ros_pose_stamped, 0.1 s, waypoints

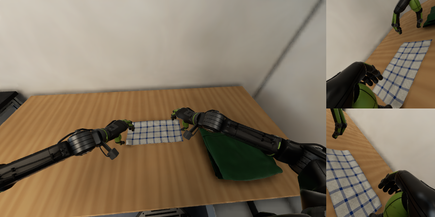R 484 -125 902, 24 13 -96, 82 51 27, 57, tips 15 11 125, 21 83 125, 4 83 125, -12 84 121, -28 86 109. L 440 133 897, 22 -14 -97, -79 55 -26, 58, tips 15 -11 124, 21 -83 125, 4 -83 125, -13 -84 121, -28 -86 109. Base. Head -6 46. Camera 103 -8 1419, 69 -7 -72, -10 -100 0
right_pose: {position: {x: 0.4844, y: -0.1253, z: 0.9021}, orientation: {x: 0.482, y: 0.865, z: 0.114, w: 0.075}}
right_gripper: {position: 0.0575}
right_thumb: {thumb_x: 0.0151, thumb_y: 0.0107, thumb_z: 0.1246}
right_index: {index_x: 0.0211, index_y: 0.0832, index_z: 0.1253}
right_middle: {middle_x: 0.0037, middle_y: 0.0831, middle_z: 0.1254}
right_ring: {ring_x: -0.0123, ring_y: 0.0837, ring_z: 0.1215}
right_little: {little_x: -0.0278, little_y: 0.0859, little_z: 0.1094}
left_pose: {position: {x: 0.4402, y: 0.1328, z: 0.8972}, orientation: {x: -0.459, y: 0.879, z: -0.112, w: 0.067}}
left_gripper: {position: 0.0577}
left_thumb: {thumb_x: 0.0150, thumb_y: -0.0106, thumb_z: 0.1241}
left_index: {index_x: 0.0208, index_y: -0.0835, index_z: 0.1250}
left_middle: {middle_x: 0.0039, middle_y: -0.0831, middle_z: 0.1248}
left_ring: {ring_x: -0.0126, ring_y: -0.0837, ring_z: 0.1215}
left_little: {little_x: -0.0279, little_y: -0.0862, little_z: 0.1093}
base: {forward: 0.0000, left: 0.0000, turn_left: 0.000}
head: {pan: -0.099, tilt: 0.800}

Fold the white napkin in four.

right_pose: {position: {x: 0.5079, y: -0.1090, z: 0.9001}, orientation: {x: 0.409, y: 0.905, z: 0.101, w: 0.055}}
right_gripper: {position: 0.0593}
right_thumb: {thumb_x: 0.0147, thumb_y: 0.0090, thumb_z: 0.1246}
right_index: {index_x: 0.0211, index_y: 0.0835, index_z: 0.1253}
right_middle: {middle_x: 0.0037, middle_y: 0.0844, middle_z: 0.1253}
right_ring: {ring_x: -0.0123, ring_y: 0.0843, ring_z: 0.1215}
right_little: {little_x: -0.0279, little_y: 0.0872, little_z: 0.1094}
left_pose: {position: {x: 0.4414, y: 0.1155, z: 0.8938}, orientation: {x: -0.378, y: 0.919, z: -0.098, w: 0.047}}
left_gripper: {position: 0.0594}
left_thumb: {thumb_x: 0.0150, thumb_y: -0.0089, thumb_z: 0.1242}
left_index: {index_x: 0.0208, index_y: -0.0840, index_z: 0.1250}
left_middle: {middle_x: 0.0039, middle_y: -0.0852, middle_z: 0.1248}
left_ring: {ring_x: -0.0126, ring_y: -0.0842, ring_z: 0.1215}
left_little: {little_x: -0.0279, little_y: -0.0873, little_z: 0.1093}
base: {forward: 0.0003, left: 0.0000, turn_left: 0.000}
head: {pan: -0.097, tilt: 0.800}
